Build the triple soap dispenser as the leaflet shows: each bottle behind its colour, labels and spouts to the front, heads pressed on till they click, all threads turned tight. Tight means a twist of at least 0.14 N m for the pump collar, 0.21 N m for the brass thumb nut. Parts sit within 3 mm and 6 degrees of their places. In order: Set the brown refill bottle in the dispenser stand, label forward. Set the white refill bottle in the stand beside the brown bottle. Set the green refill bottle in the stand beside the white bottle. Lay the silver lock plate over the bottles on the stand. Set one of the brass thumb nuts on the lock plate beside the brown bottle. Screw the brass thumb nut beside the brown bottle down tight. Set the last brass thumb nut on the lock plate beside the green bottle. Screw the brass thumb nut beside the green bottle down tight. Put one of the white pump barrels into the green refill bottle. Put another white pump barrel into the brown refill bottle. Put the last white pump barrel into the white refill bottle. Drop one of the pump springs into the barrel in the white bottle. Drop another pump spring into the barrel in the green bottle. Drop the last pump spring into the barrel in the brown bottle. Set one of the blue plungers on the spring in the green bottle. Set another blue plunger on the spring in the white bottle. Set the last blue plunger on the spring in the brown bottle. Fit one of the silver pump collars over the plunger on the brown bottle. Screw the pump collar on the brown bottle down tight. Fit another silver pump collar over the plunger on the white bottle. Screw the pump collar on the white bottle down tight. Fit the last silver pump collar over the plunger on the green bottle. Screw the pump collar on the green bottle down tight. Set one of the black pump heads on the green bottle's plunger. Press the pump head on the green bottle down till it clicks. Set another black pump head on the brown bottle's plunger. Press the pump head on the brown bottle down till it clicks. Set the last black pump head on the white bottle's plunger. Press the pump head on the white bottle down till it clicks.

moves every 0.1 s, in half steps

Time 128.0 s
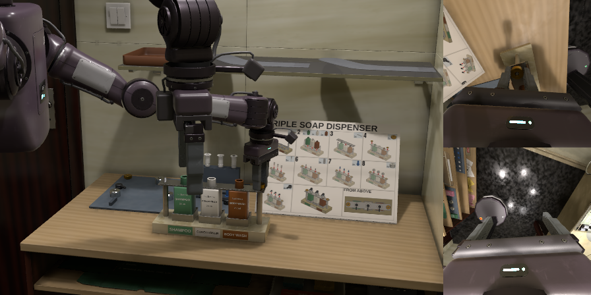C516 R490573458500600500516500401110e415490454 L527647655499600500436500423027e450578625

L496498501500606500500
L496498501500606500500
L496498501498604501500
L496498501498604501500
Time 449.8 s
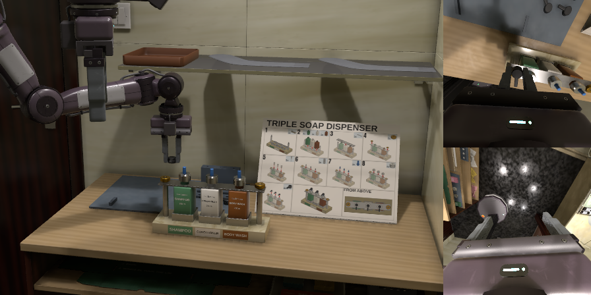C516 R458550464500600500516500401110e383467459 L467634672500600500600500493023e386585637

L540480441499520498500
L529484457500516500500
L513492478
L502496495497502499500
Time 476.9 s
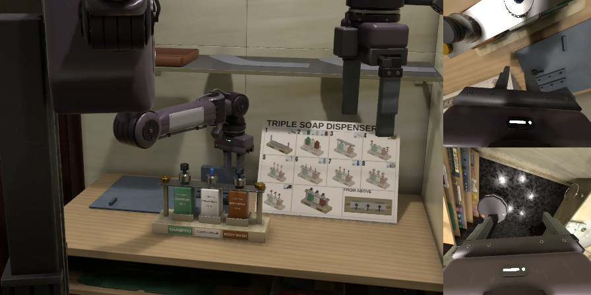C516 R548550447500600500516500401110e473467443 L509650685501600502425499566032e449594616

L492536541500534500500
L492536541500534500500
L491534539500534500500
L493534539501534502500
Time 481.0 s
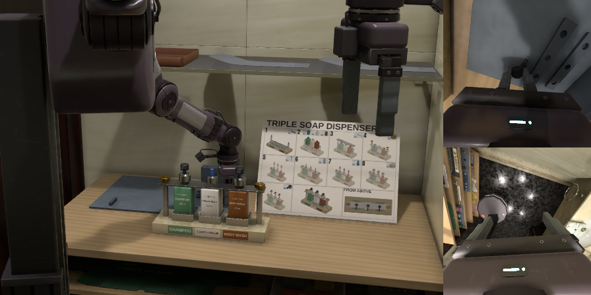C516 R548550448500600500516500401110e473467443 L505678709500600500486500599023e456582646

L492452477500480500500
L490452472500472500500
L488456468500468500500
L488460468500466500500
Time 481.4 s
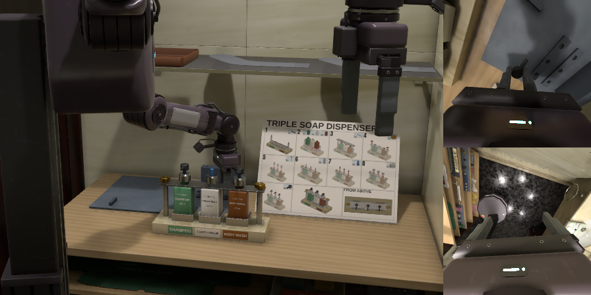C516 R548550447500600500516500401110e473467443 L503667703500600501467499594023e451589635

L488464468500464500500
L488466468500464500500
L488466466500466500500
L488468466500466500500
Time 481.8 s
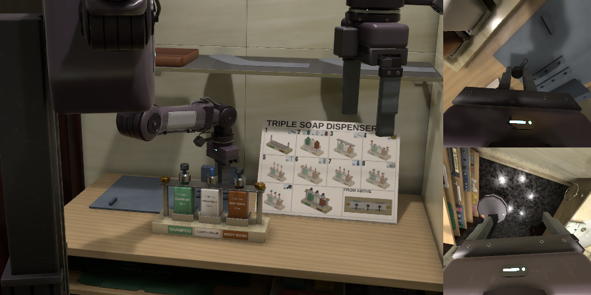C516 R548550447500600500516500401110e473467443 L501659696500600501443499582023e449593624

L488468468499464498500
L488468468499464498500
L486470469500466500500
L488470468500466500500
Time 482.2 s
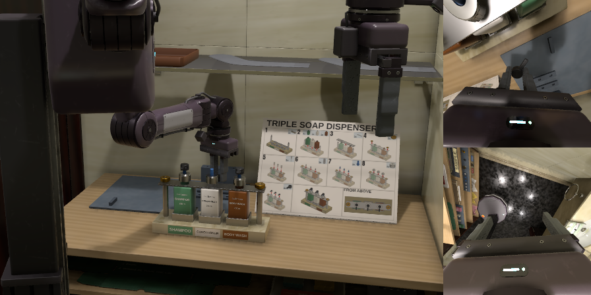C516 R548550447500600500516500401110e473467443 L498652689501600502422499563023e447594614

L488470468500466500500
L488470468500466500500
L488470468500466500500
L488470466497466499500
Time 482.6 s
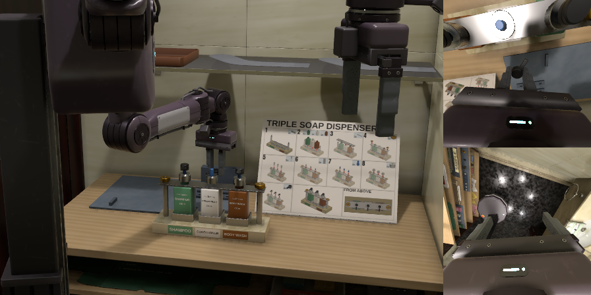C516 R548550447500600500516500401110e473467443 L496646681500600502408499540023e443595607

L488470466497466499500
L488470468498466501500
L488470468498466501500
L488470466498466501500
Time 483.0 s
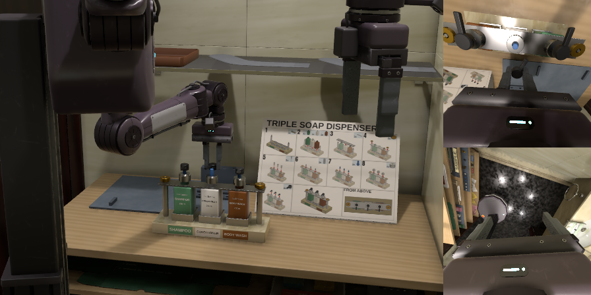C516 R548550447500600500516500401110e473467443 L494639674500600501401500514023e440595602

L489472466498466501500
L489474466500466500500
L490478467500468500500
L493480469498470501500
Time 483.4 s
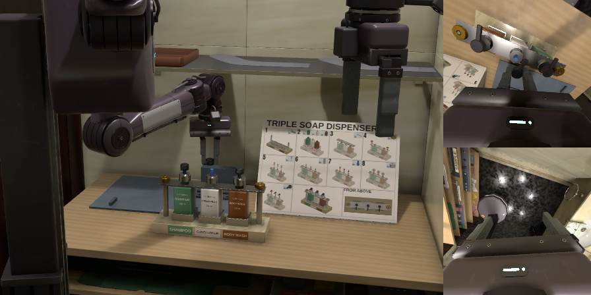C516 R548550447500600500516500401110e473467443 L492633666500600501401500488023e434594599

L495486474497476499500
L496492482497484499500
L497496492500492500500
hold
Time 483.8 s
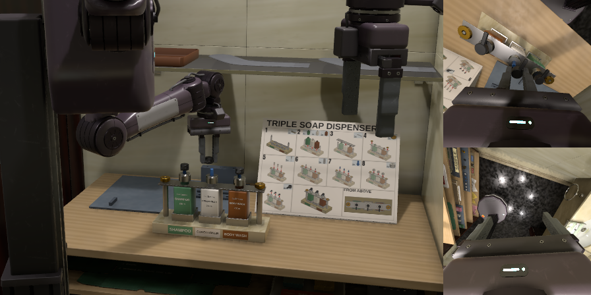C516 R548550447500600500516500401110e473467443 L492631661500600500403500474023e431594597

hold
hold
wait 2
L499500503
L498500505
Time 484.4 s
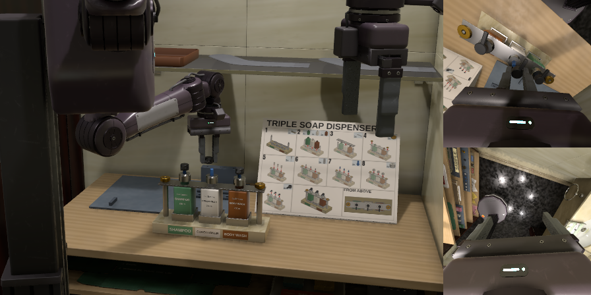C516 R548550447500600500516500401110e473467443 L492631661500600500403500474023e431594597

hold
hold
L498500501
L500502500
L506512498
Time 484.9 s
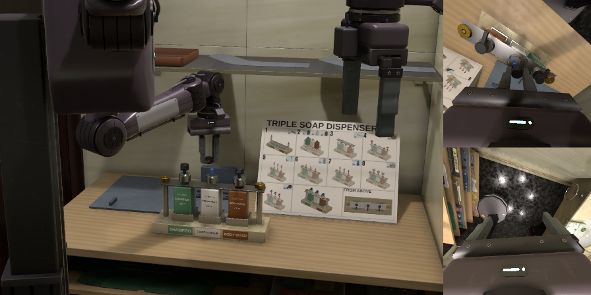C516 R548550447500600500516500401110e473467443 L492631662500600500403500474023e431594598

L511520494497502499500
L509520497
L504516499
L498514501
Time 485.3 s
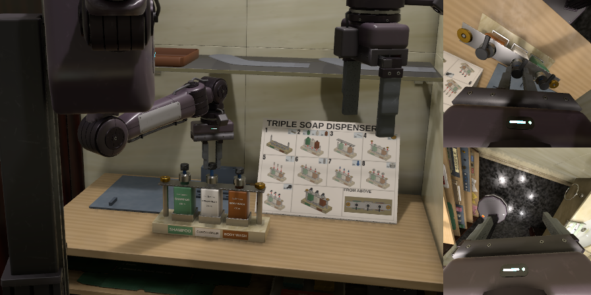C516 R548550447500600500516500401110e473467443 L494635661500600499403500475023e432594597

L496512501
L496506501
L498502501
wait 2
L498502501500500500510
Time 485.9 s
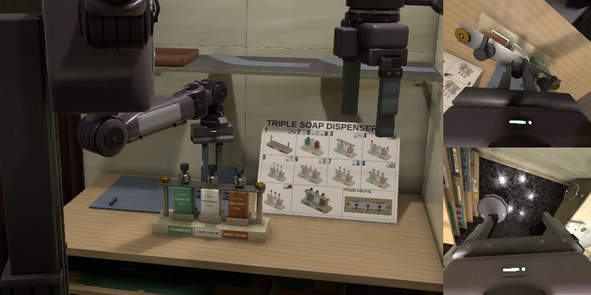C516 R548550447500600500516500401110e473467443 L494636661500600499403500475023e432594597

L498502501500500500509
hold
hold
hold
hold
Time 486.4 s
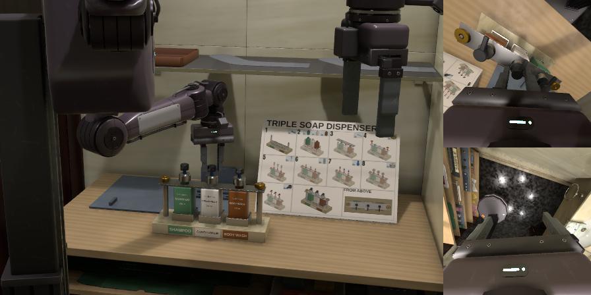C516 R548550447500600500516500401110e473467443 L494637661500600499403500475032e431594597

L496494501
L496486501
L497480503
L499478503
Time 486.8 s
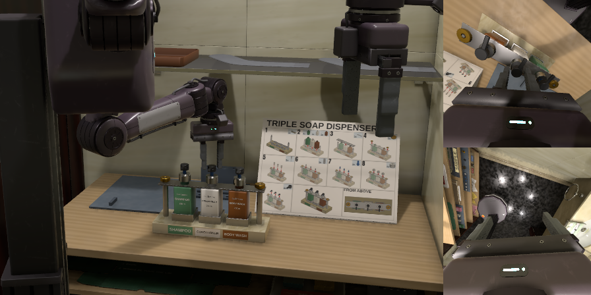C516 R548550447500600500516500401110e473467443 L494635661500600499403500475032e432594597

L499484503
hold
hold
L498500501500500500476
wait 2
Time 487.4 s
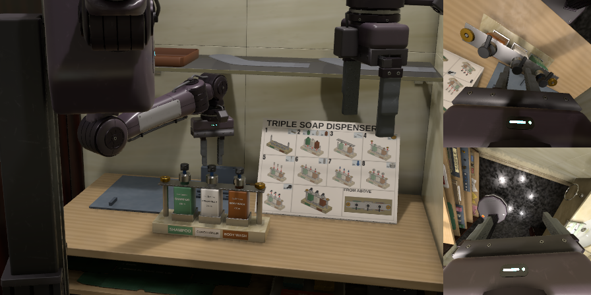C516 R548550447500600500516500401110e473467443 L494632661500600499403500475032e432594598

hold
hold
hold
hold
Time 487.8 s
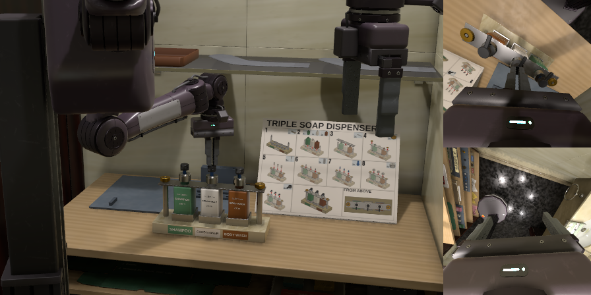C516 R548550447500600500516500401110e473467443 L494632661500600499403500475006e432594598

L498504501
L498510501
hold
hold
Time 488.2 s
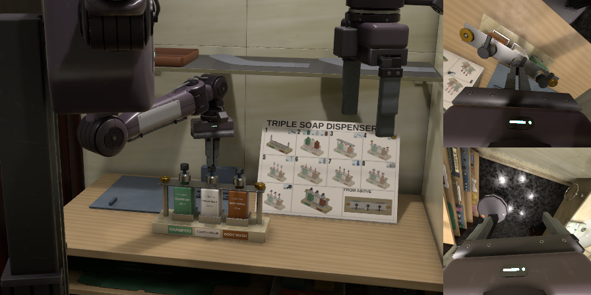C516 R548550447500600500516500401110e473467443 L494633661500600500403500475006e432594598

hold
L496512501
L496518501
L496526501
L496534501
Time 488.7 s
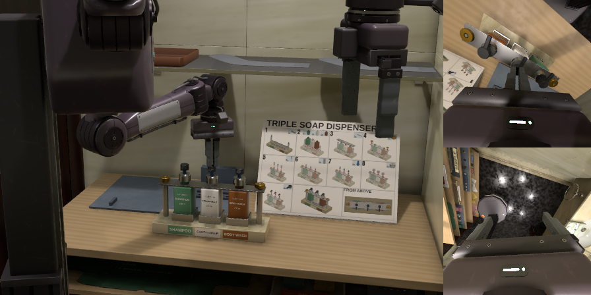C516 R548550447500600500516500401110e473467443 L494633661501600500403501475006e432594598

L496534501
L496532501
L496520501
L496506501
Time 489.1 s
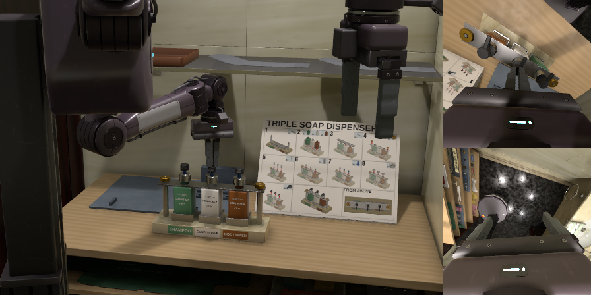C516 R548551447500600500516500401110e474467443 L494633661500600500403500475006e432594598

L496504501
L496504501500500500500
hold
hold
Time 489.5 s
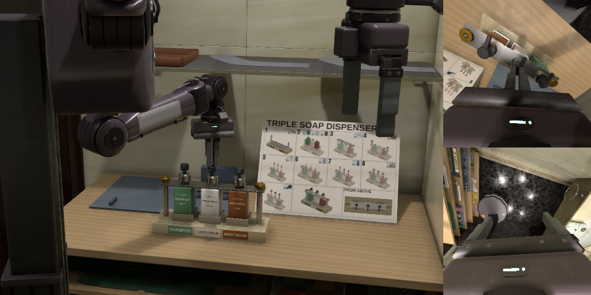C516 R548550447500600500516500401110e473467443 L494633661500600500403500475006e432594598

L496490501
L496474501500500500540
L499460503500500500540
L498454501500500500540e512502509
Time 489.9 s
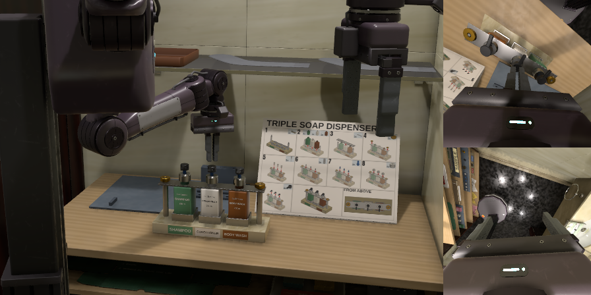C516 R548550447500600500516500401110e473467443 L494628661500600500403500475006e432594599

L498458501500500500540
L498470501500500500540
L497484503
hold
